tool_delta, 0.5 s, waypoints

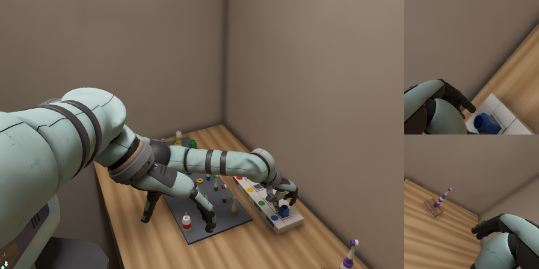R -45 381 350, 0 100 0, 99 0 -10, 81, tips 13 -10 103, 18 89 104, 3 90 105. L 237 713 706, 2 100 1, -93 2 -37, 22, tips 12 -16 104, 12 -63 105, 5 -36 62. Base. Camera 1586, -1 54 84, 100 2 0

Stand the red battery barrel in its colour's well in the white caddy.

R500499500500500500500 L461580473499500525501t500500500i500500500m500500500 B500500500
